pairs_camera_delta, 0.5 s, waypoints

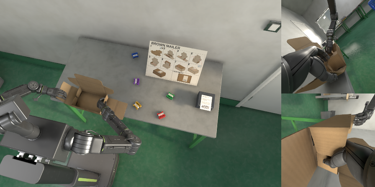R -276 65 1536, 22 -41 88, -97 -22 13, 0, tips 13 33 104, 17 44 105, 4 43 105, -10 42 101, -24 40 91. L -576 35 1474, 44 43 79, -89 6 46, 51, tips 13 -7 104, 18 -71 105, 3 -70 105, -10 -71 102, -23 -73 92. Base. Camera 2237, -3 -41 -91

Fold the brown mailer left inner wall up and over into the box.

R: position x=+1 y=+1 z=+4 rotation rx=+0.0 ry=+0.1 rz=+0.1 thumb thumb_x=+2 thumb_y=+14 thumb_z=-6 index index_x=+0 index_y=-7 index_z=-3 middle middle_x=+0 middle_y=-5 middle_z=-2 ring ring_x=+0 ring_y=+0 ring_z=+0 little little_x=+1 little_y=+0 little_z=+1 | L: position x=+105 y=+7 z=-45 rotation rx=+1.4 ry=-6.6 rz=+6.8 grip=-3 thumb thumb_x=-1 thumb_y=-3 thumb_z=+1 index index_x=+0 index_y=+1 index_z=+0 middle middle_x=+0 middle_y=+0 middle_z=+0 ring ring_x=+0 ring_y=+0 ring_z=+0 little little_x=+0 little_y=+0 little_z=+0 | base forward=+0 left=+0 turn_left=+0.0
